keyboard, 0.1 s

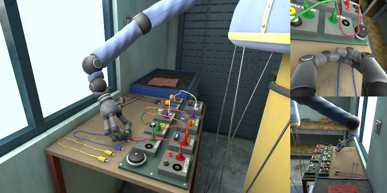R -80 427 624, 50 72 -47, -45 -25 -86, 0, tips 0 -8 157, 15 0 157, -15 20 160. Base. Camera 453, 0 36 93, 100 -1 0

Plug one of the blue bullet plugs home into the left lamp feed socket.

> d5 r19 w13 thumb 0 -3 3 index 0 3 2 middle 0 3 2
